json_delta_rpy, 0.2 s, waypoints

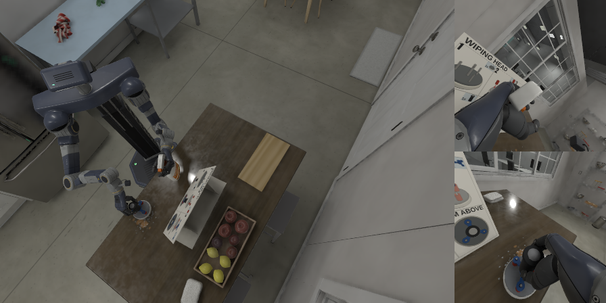R 597 -75 110, 22 30 -93, 82 -58 1, 27, tips 15 25 124, 24 67 125, 5 68 125, -10 43 56, -22 42 50. L 541 135 273, 50 -86 3, -85 -50 -15, 31, tips 14 -23 123, 21 -74 128, 4 -65 124, -9 -25 70, -19 -26 73. Base. Camera 1082 336 1425, -37 13 -92, 46 89 -6

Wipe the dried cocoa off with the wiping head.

{"right": {"position": {"x": -0.3, "y": -0.4, "z": -7.7}, "rotation": {"roll": 0.0, "pitch": 0.1, "yaw": 0.5}, "grip": 0.12, "thumb": {"thumb_x": 4.5, "thumb_y": 40.1, "thumb_z": -18.0}, "index": {"index_x": -3.1, "index_y": -21.1, "index_z": -8.0}, "middle": {"middle_x": 0.3, "middle_y": -21.0, "middle_z": -9.9}, "ring": {"ring_x": -0.1, "ring_y": 0.2, "ring_z": -0.1}, "little": {"little_x": 0.4, "little_y": 0.0, "little_z": -0.1}}, "left": {"position": {"x": -5.0, "y": 18.5, "z": 11.5}, "rotation": {"roll": -3.4, "pitch": -1.9, "yaw": 0.6}, "grip": 0.17, "thumb": {"thumb_x": 1.1, "thumb_y": -0.4, "thumb_z": 0.1}, "index": {"index_x": -0.9, "index_y": 7.9, "index_z": -0.5}, "middle": {"middle_x": 0.5, "middle_y": 0.0, "middle_z": 0.3}, "ring": {"ring_x": -1.0, "ring_y": -1.1, "ring_z": -0.6}, "little": {"little_x": 3.4, "little_y": -0.7, "little_z": -2.9}}, "base": {"forward": -0.1, "left": 0.1, "turn_left": 0.0}}
